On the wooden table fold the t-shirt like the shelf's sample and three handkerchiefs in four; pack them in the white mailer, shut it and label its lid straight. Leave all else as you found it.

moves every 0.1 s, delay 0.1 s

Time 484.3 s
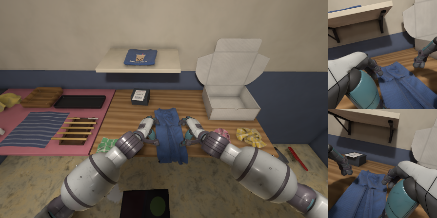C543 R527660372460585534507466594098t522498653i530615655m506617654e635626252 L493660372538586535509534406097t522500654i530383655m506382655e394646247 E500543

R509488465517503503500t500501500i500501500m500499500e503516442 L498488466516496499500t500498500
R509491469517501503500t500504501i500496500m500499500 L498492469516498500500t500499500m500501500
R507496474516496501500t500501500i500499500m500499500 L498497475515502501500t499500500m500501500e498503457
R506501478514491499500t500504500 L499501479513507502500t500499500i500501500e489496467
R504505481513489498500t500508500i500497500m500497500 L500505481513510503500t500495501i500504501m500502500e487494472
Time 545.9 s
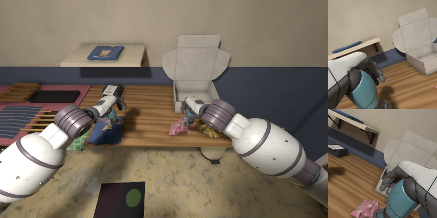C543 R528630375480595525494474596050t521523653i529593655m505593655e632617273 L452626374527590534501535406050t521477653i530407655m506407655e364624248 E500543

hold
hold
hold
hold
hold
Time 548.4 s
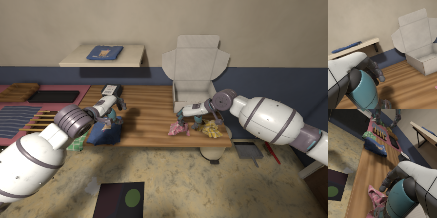C543 R534653382495599511404492528042t521527653i529590655m506589655e637595289 L452626374527590534501535407050t521477653i530407655m506407655e364624248 E500543

R503515504498482496500
R502515504498482496500
R502515504498481496500
R501513504497482497500
R502512504498485497500e484498516
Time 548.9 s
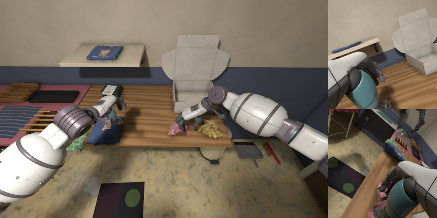C543 R535661384498600506400498495042t521527653i529590655m506589655e628597297 L452626374527590534501535407050t521477653i530407655m506407655e364624248 E500543

R502509503499489497500
hold
hold
R500500500500500500500
R500500500
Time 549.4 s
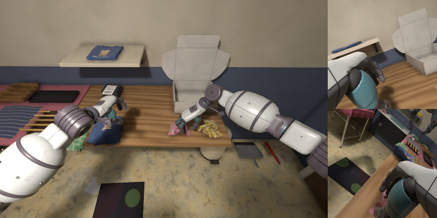C543 R536663385500600505401501485042t521527653i529590655m506589655e625597300 L452626374528590534501535407050t521477653i530407655m506407655e364624248 E500543

hold
hold
hold
R500501500500497500500t500502500i500497500m500498500
R500504500500494500500t500503500i500498500m500499500
R499506501501491499500t500501500i500499500m500499500
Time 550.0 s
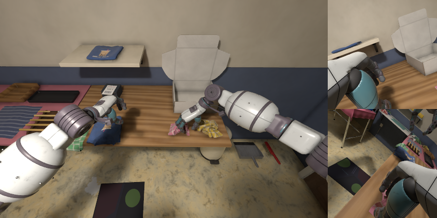C543 R536664385500600505402501480039t522528653i529588655m506588654e624597301 L452626374528590534501535407050t521477653i530407655m506407655e364624248 E500543

R499508501501488499500t500502500i500499500m500499500
R500509502501487499500t500506499i500495499m500497499
R500510502501487499500t500501500i500499500m500499500
R499509502501487498500t500499500
R500510502501488498500
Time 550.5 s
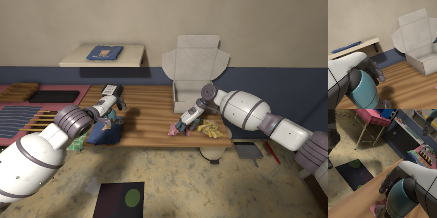C543 R535668386500600507409503459035t522531653i529586654m506587654e617598305 L452626374527590534501535406050t521477653i530407655m506407655e364624248 E500543

R500512502500493499500
R500514503
R500512504
R500509503
R500505502
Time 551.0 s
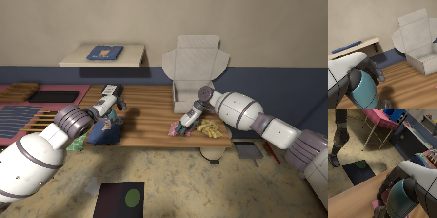C543 R535674387500600507412503453037t522529653i529586655m506587654e613600307 L452626374528590534501535406050t521477653i530407655m506407655e364624248 E500543

hold
R500500500
hold
hold
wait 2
R500500500501500500500t500502500i500498500m500498500
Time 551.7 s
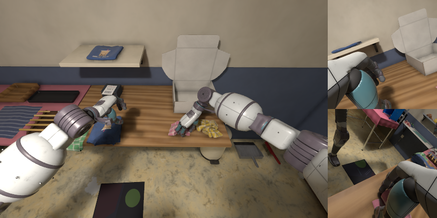C543 R535675388500600507412504453037t522529653i529586655m506587654e613600307 L452626374528590534501535407050t521477653i530407655m506407655e364624248 E500543

R500501500t500504500i500495500m500495500
Rt500504500
Rt500504500i500495500m500495500
R500500501t500504500i500495500m500495500
Ri500495500m500495500
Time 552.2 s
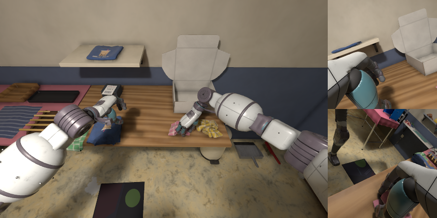C543 R535675388500600508412504453025t522535653i529580655m506580654e613600307 L452626374528590534501535407050t521477653i530407655m506407655e364623248 E500543

R500501501t500504500i500495500m500495500
Rt500504500i500495500m500495500
Ri500495500m500495500
Rt499504500i501495500m500495500
Rt499504500i501495500m500495500
